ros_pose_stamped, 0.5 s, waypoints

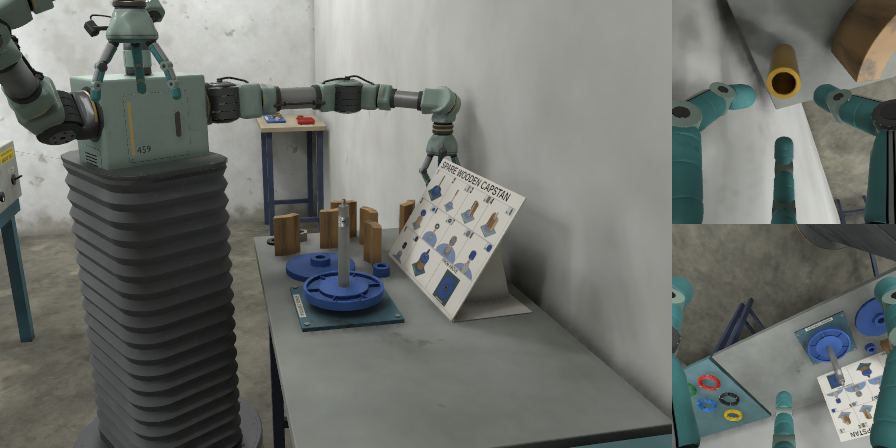R 350 -155 486, 0 0 -100, 0 100 0, 142, tips 0 -82 147, 71 41 147, -71 41 147. L 385 740 159, -1 2 -100, -35 -94 -2, 53, tips 0 35 146, 30 -17 146, -30 -17 147. Base. Camera 1492 -688 599, -70 64 -30, 67 74 0
right_pose: {position: {x: 0.3501, y: -0.1554, z: 0.4860}, orientation: {x: -0.001, y: -1.000, z: 0.000, w: 0.001}}
right_gripper: {position: 0.1421}
right_thumb: {thumb_x: 0.0000, thumb_y: -0.0818, thumb_z: 0.1467}
right_index: {index_x: 0.0707, index_y: 0.0408, index_z: 0.1467}
right_middle: {middle_x: -0.0707, middle_y: 0.0408, middle_z: 0.1467}
left_pose: {position: {x: 0.3853, y: 0.7395, z: 0.1589}, orientation: {x: -0.984, y: 0.178, z: 0.008, w: 0.010}}
left_gripper: {position: 0.0533}
left_thumb: {thumb_x: 0.0000, thumb_y: 0.0352, thumb_z: 0.1463}
left_index: {index_x: 0.0298, index_y: -0.0171, index_z: 0.1465}
left_middle: {middle_x: -0.0298, middle_y: -0.0172, middle_z: 0.1465}
base: {forward: 0.0000, left: 0.0000, turn_left: 0.000}

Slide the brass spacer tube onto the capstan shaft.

left_pose: {position: {x: 0.3853, y: 0.7398, z: 0.1260}, orientation: {x: -0.984, y: 0.178, z: 0.001, w: 0.000}}
left_gripper: {position: 0.0540}
left_thumb: {thumb_x: 0.0000, thumb_y: 0.0353, thumb_z: 0.1467}
left_index: {index_x: 0.0301, index_y: -0.0174, index_z: 0.1468}
left_middle: {middle_x: -0.0302, middle_y: -0.0174, middle_z: 0.1469}
base: {forward: -0.0002, left: 0.0000, turn_left: 0.000}
